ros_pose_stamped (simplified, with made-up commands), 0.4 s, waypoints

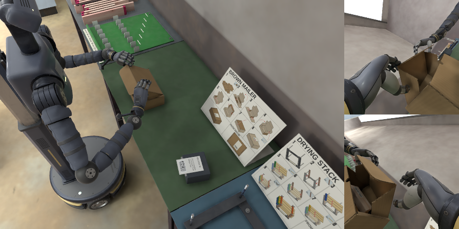R 489 -107 973, 65 63 -42, 6 50 86, 57, tips 15 11 125, 21 83 125, 4 83 125, -12 83 122, -27 86 109. L 477 131 943, 61 -72 -33, 9 48 -87, 57, tips 15 -11 124, 21 -83 125, 4 -82 125, -12 -83 122, -27 -85 109. Base. Camera 261 -1010 1933, 24 57 -79, 92 -39 0
right_pose: {position: {x: 0.4886, y: -0.1070, z: 0.9730}, orientation: {x: 0.198, y: 0.818, z: 0.457, w: 0.289}}
right_gripper: {position: 0.0569}
right_thumb: {thumb_x: 0.0149, thumb_y: 0.0110, thumb_z: 0.1246}
right_index: {index_x: 0.0214, index_y: 0.0832, index_z: 0.1254}
right_middle: {middle_x: 0.0041, middle_y: 0.0825, middle_z: 0.1251}
right_ring: {ring_x: -0.0122, ring_y: 0.0833, ring_z: 0.1218}
right_little: {little_x: -0.0275, little_y: 0.0856, little_z: 0.1087}
left_pose: {position: {x: 0.4765, y: 0.1306, z: 0.9426}, orientation: {x: -0.129, y: 0.805, z: -0.494, w: 0.301}}
left_gripper: {position: 0.0565}
left_thumb: {thumb_x: 0.0146, thumb_y: -0.0112, thumb_z: 0.1241}
left_index: {index_x: 0.0209, index_y: -0.0830, index_z: 0.1249}
left_middle: {middle_x: 0.0038, middle_y: -0.0825, middle_z: 0.1249}
left_ring: {ring_x: -0.0123, ring_y: -0.0827, ring_z: 0.1218}
left_little: {little_x: -0.0272, little_y: -0.0847, little_z: 0.1089}
base: {forward: 0.0000, left: 0.0000, turn_left: 0.000}

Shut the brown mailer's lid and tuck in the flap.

right_pose: {position: {x: 0.5108, y: -0.0827, z: 1.0015}, orientation: {x: 0.328, y: 0.821, z: 0.384, w: 0.265}}
right_gripper: {position: 0.0573}
right_thumb: {thumb_x: 0.0154, thumb_y: 0.0114, thumb_z: 0.1246}
right_index: {index_x: 0.0215, index_y: 0.0833, index_z: 0.1254}
right_middle: {middle_x: 0.0044, middle_y: 0.0827, middle_z: 0.1251}
right_ring: {ring_x: -0.0122, ring_y: 0.0831, ring_z: 0.1218}
right_little: {little_x: -0.0276, little_y: 0.0856, little_z: 0.1087}
left_pose: {position: {x: 0.4770, y: 0.1310, z: 0.9420}, orientation: {x: -0.129, y: 0.805, z: -0.494, w: 0.301}}
left_gripper: {position: 0.0562}
left_thumb: {thumb_x: 0.0147, thumb_y: -0.0114, thumb_z: 0.1241}
left_index: {index_x: 0.0210, index_y: -0.0821, index_z: 0.1246}
left_middle: {middle_x: 0.0038, middle_y: -0.0826, middle_z: 0.1249}
left_ring: {ring_x: -0.0122, ring_y: -0.0827, ring_z: 0.1218}
left_little: {little_x: -0.0273, little_y: -0.0849, little_z: 0.1089}
